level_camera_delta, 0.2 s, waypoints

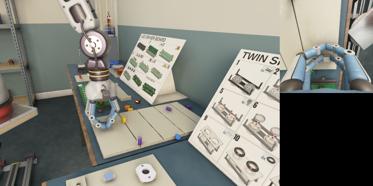R -117 312 521, 2 100 -4, -92 0 -40, 0, tips 18 -8 143, 18 5 142, -18 15 146, -18 -15 146. Base. Camera 339, 0 37 93, 100 0 0

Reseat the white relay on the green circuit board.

R500487500500499499500t500501500i500498499m500488495r500512495 B500500500
